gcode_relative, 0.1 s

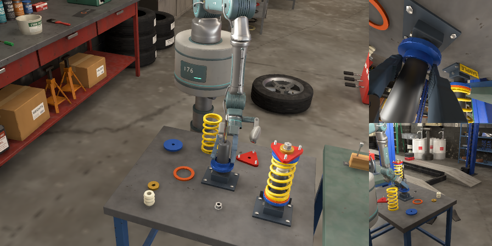R 544 379 109, 63 24 -74, -37 93 -1, 61. Base. Camera 1631 728 972, -76 -39 -53, -48 88 3

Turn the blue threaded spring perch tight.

G91 G1 X3.9 Y-0.2 Z-0.2 A-0.1 B0.0 C-7.2 S52.0
